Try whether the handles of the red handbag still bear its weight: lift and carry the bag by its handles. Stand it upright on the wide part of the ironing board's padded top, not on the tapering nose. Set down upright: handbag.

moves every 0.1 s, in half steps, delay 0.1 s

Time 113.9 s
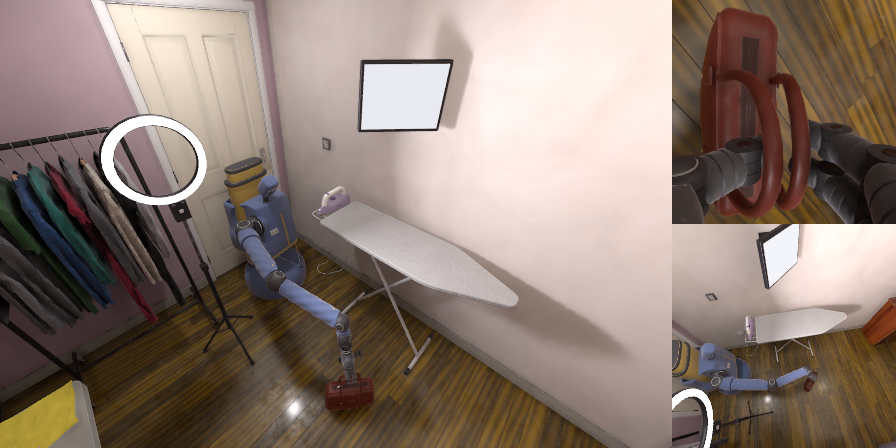C536 R517883413515592465510463408006t500485677i515514678m485514678e412779497

Rt500505500i500495500m500495500
Rt500504500i500500499m500495500
Rt500502499i500498499m500498499
Rt500505497i500494497m500497498
R499496503t500505497i500492498m500497498
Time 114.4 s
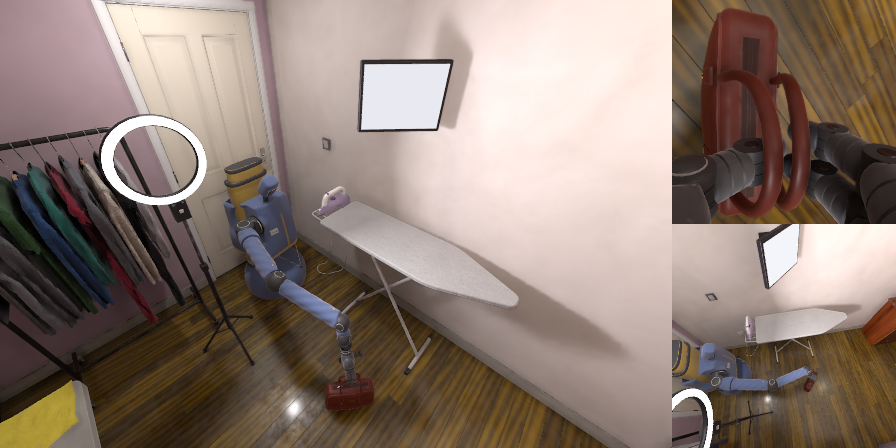C536 R517883413515592465510463408000t500491676i515512678m485508678e412779497

Rt500505497i500492497m500496498
hold
Rt500505498m500496498
Rt500506497i500493497m500495498
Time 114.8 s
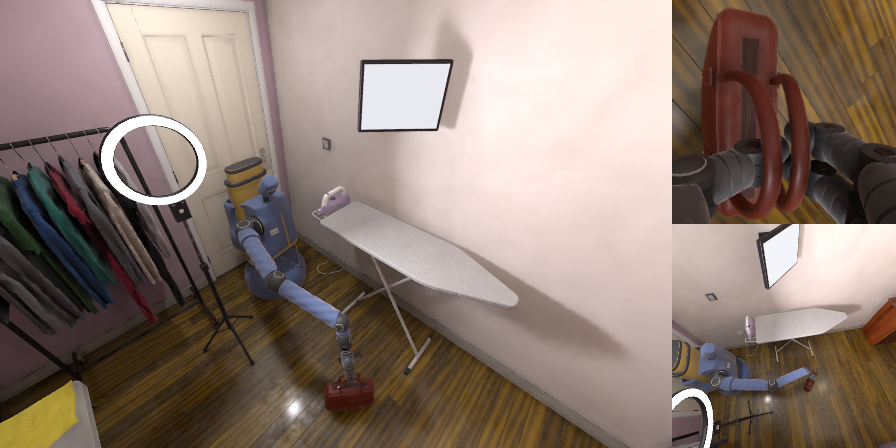C536 R517883413515592464510463408000t500492675i515509677m485507676e412779497

Rt500507497i500492497m500495498
Rt500508497m500494498
R501488502i500492497m500495498e514506508
R501482502e514500508
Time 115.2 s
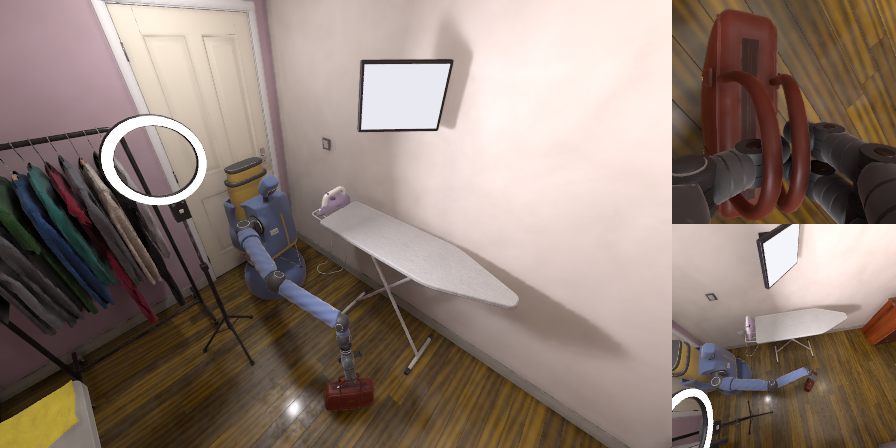C536 R517883413515592464510463408000t500493674i515509677m485506676e412779497

R502474503e514492508
R499462503i500492497e511482507
R498452501m500494498e508476507
R497444502e508468507
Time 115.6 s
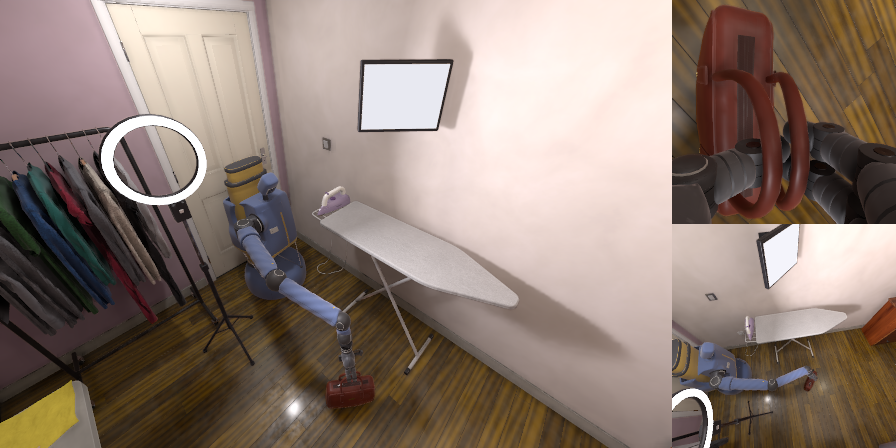C536 R517878413515592464510463408000t500493675i515508677m485506676e412775497

R498444504e510464506
R499438503e511460507
R498438504e511460507
R499438503e511460507
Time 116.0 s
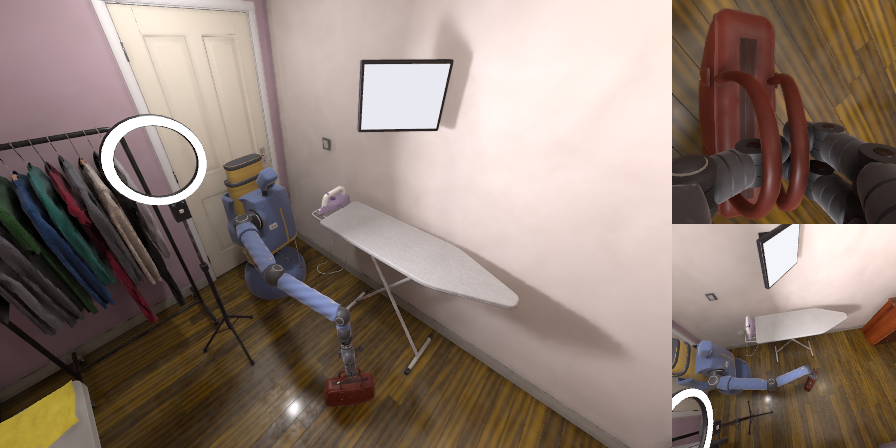C536 R517868413515592464510463408000t500493675i515509677m485506677e412765496

R499444503e512466509
R499448503m500493497e514466508
R498448504e512466509
R498442504e511464507
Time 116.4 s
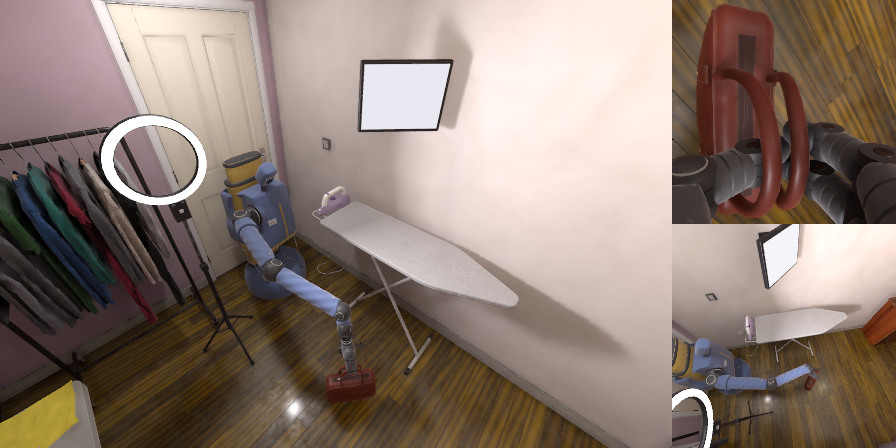C536 R517857413515592464510463408000t500493675i515508677m485505677e412755496

R498444504e511464507
R499446503e514464508
R499446503e514466508
R498444504e512466509
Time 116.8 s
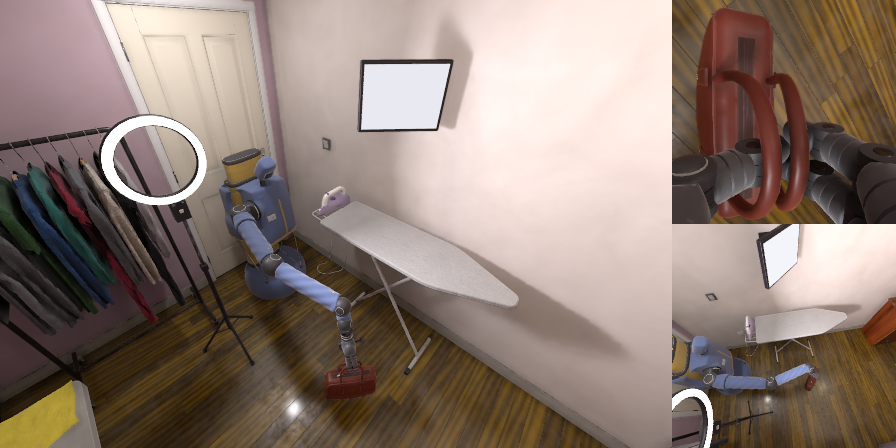C536 R517847413515592464510463408000t500493675i515508677m485505677e411745496

R498444504e512464509
R498444504m500492496e514464508
R499446503e514466508
R498446504e514466508
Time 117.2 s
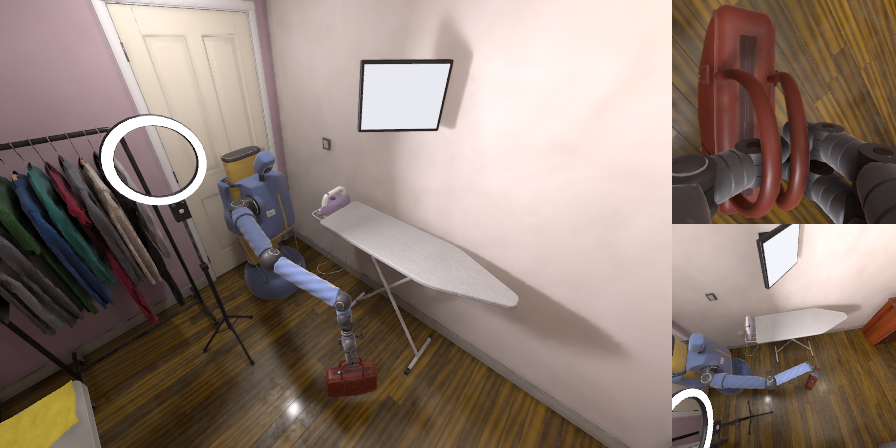C536 R517837413515592464510463408000t500493675i515508677m485505676e411735496

R498446504e514464508
R498446504e515464510
R499446503e515466510
R499444503e514466508
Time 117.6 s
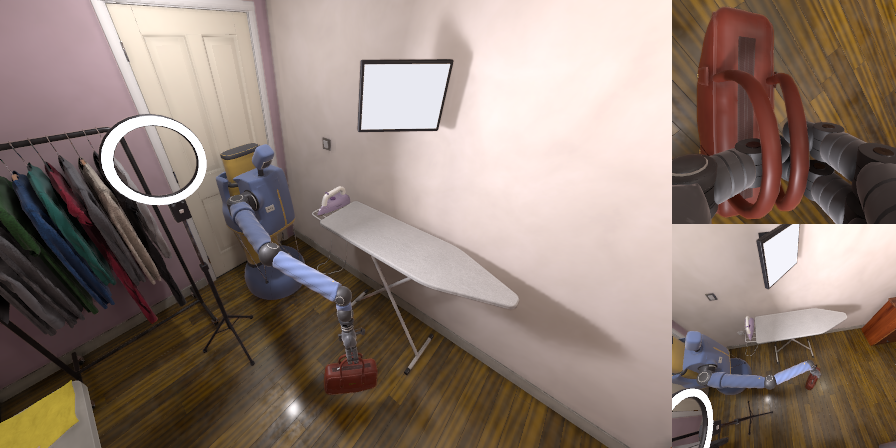C536 R517828413515592464510463408000t500493675i515508677m485505676e411725496

R498446504e514468508
R498448504e514466508
R498444504e515464510
R498442504e515464510
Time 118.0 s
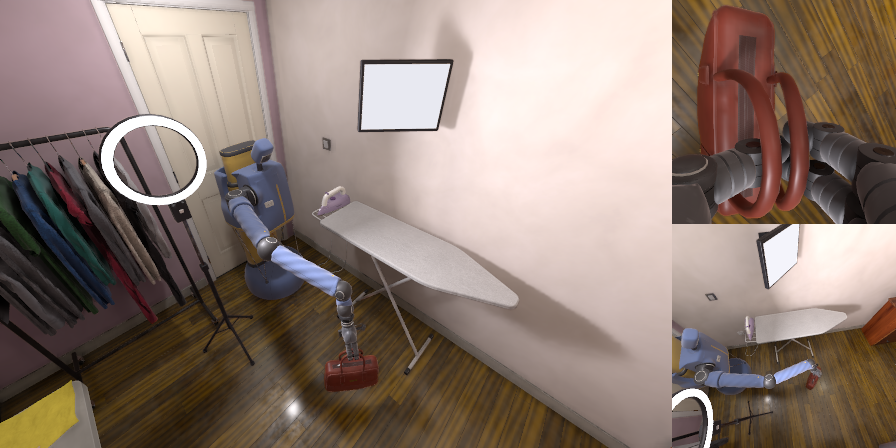C536 R517818412515592464510463408000t500493675i515508677m485505676e411716496

R498444504e515464510
R498444504e515466510
R500446504e515466510
R498452504t500507497m500491495e515472510
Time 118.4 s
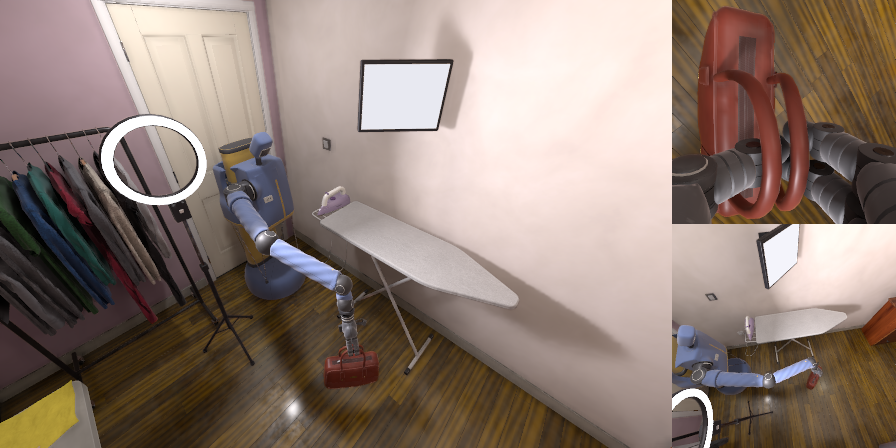C536 R517808412515592464510463408000t500493675i515508677m485505676e411706496

R498452505e515472510
R498444504e515466510
R498442504e516464512
R498446504e516466512
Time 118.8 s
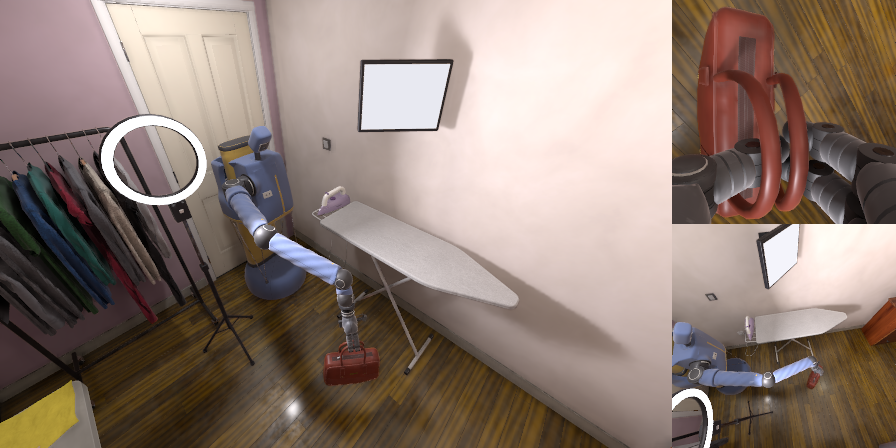C536 R517799412515592464510463408000t500493675i515508677m485504676e411696496

R498446505e518466511
R498446504e516466512
R498448504e516468512
R498456504e519472512
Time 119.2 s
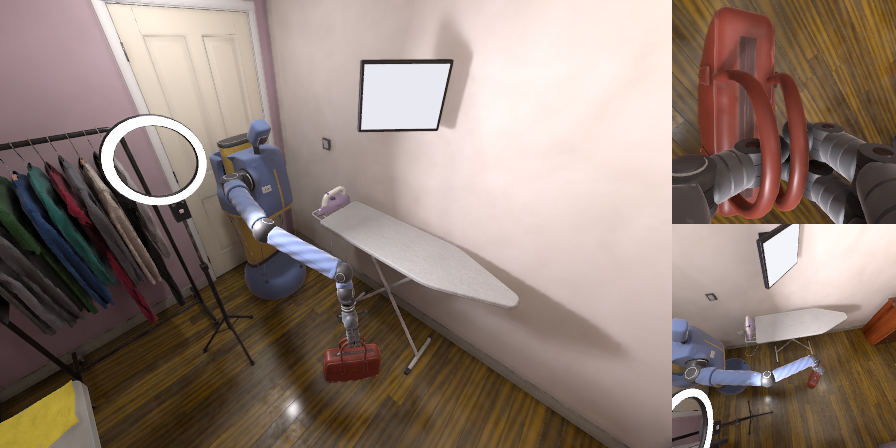C536 R517789412515592464510463408000t500492675i515508677m485504676e411686496

R498464504e516480512
R498470505
R498476504e515498510
hold
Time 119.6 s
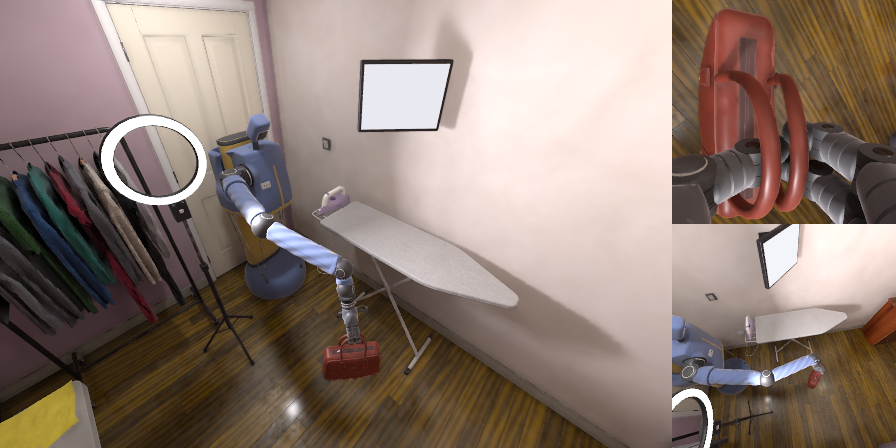C536 R517784413515592464510463408000t500492675i515508677m485504676e411680496

hold
hold
hold
hold
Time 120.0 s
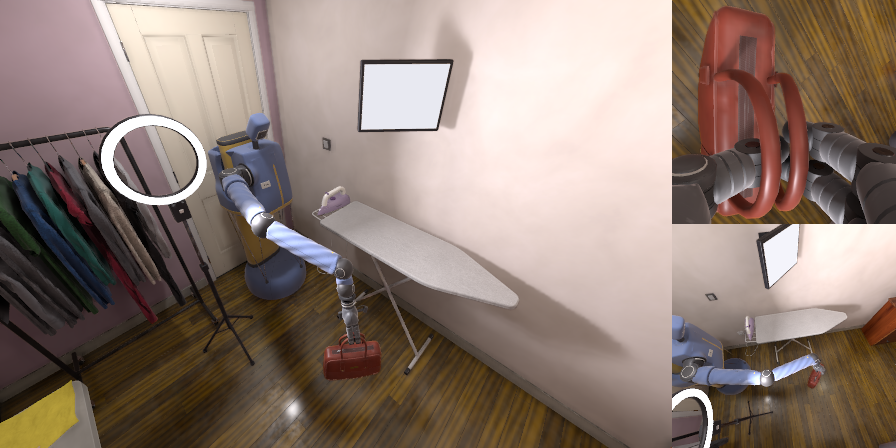C536 R517783412515592464510463408000t500492675i515508677m485504676e411679496

R503470510500494500500
R511452515500488500500
R516430521500482500500
R518416524502478499500
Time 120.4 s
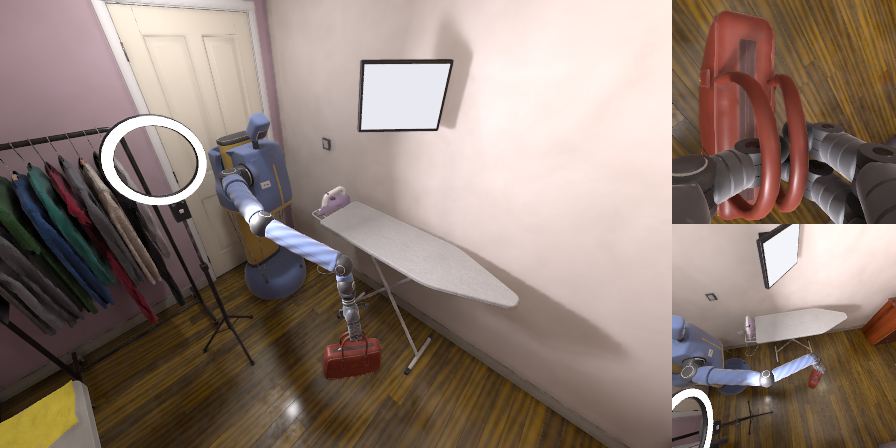C536 R519778414517592465516462409000t500492675i515508677m485504676e410676495

R520400528502472499500e498452501
R522392531502468499500e497448502
R521386534500468500500e493446504
R517386534500468500500t500507498i500494498m500491495e494446506
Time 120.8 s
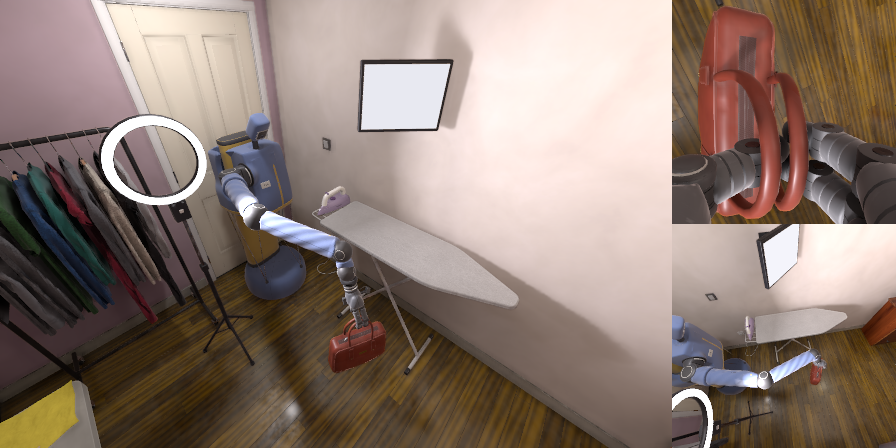C536 R524758420525592470534462414000t500492675i515508677m485504676e406665494

R514386536502468499500e497446506
R511386535502466499500e498446508
R511384535502466499500e497448511
R508384539502468499500e501450513
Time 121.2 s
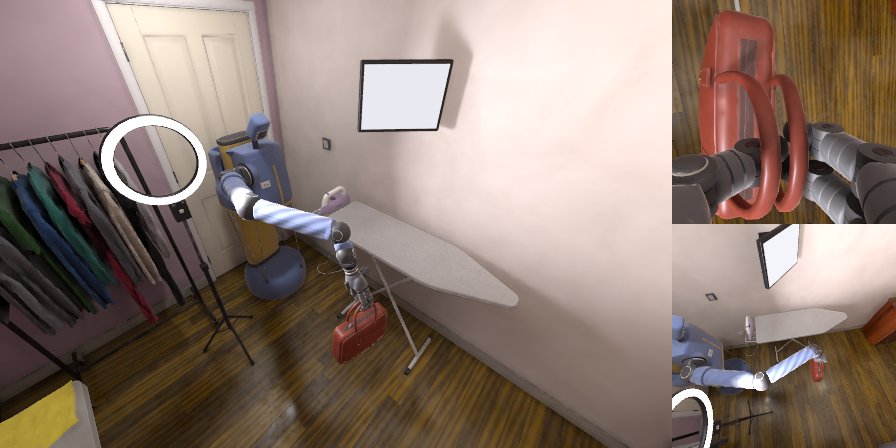C536 R528735427532592476554462425000t500492676i515508678m485504676e401651493

R507386540500468500500e503450517
R505388541500466500500e504452519
R503388542502466499500e505452520
R500388544502468499500e508452523
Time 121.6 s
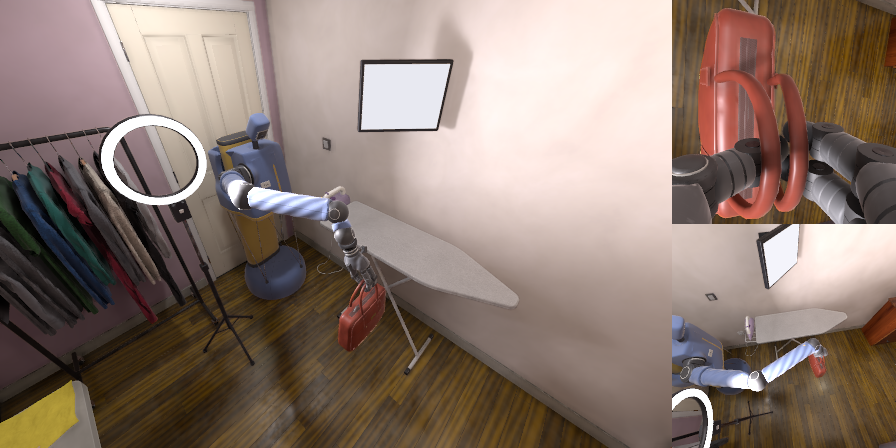C536 R530712435538591485571461441000t500492676i515508678m485504675e397638495

R499388547500468500500e513452527
R501388550500466500500e518452531
R500390553500466500500e521452534
R498394554500468500500e523454537
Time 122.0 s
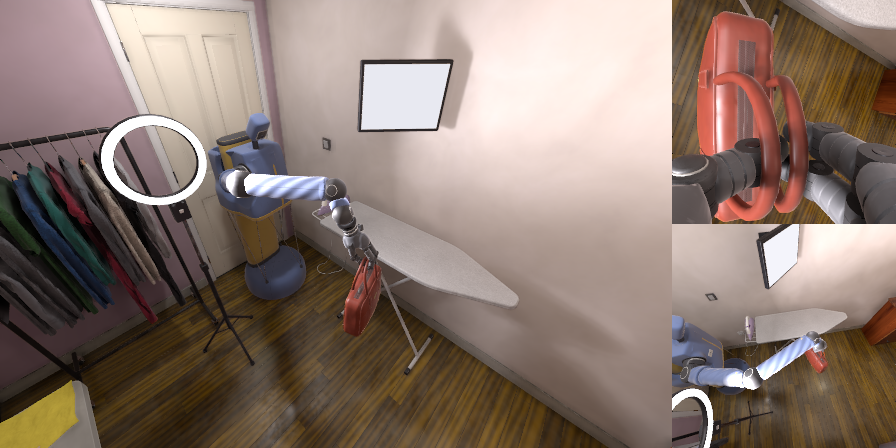C536 R530690445541591494583460460000t500492676i515508678m485504675e396626499

R498396557502468499500e528454542
R499398558502468499500e534454547
R499398563500468500500e539454552
R500404569500466500500e544454558
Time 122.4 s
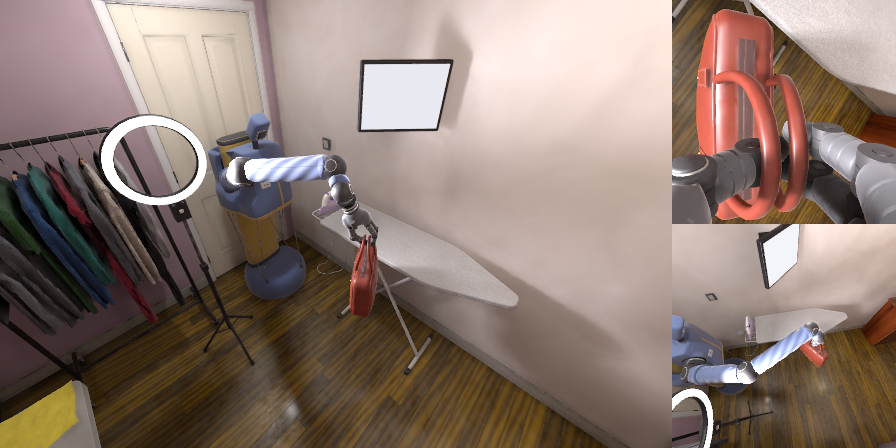C536 R530669457542590505589459481000t500492676i515508678m485504675e397614506

R505406573500466500500e539446565
R505412578500468500500i500493497e542446570
R508416583500468500500e547456570
R511424588500466500500e552464572
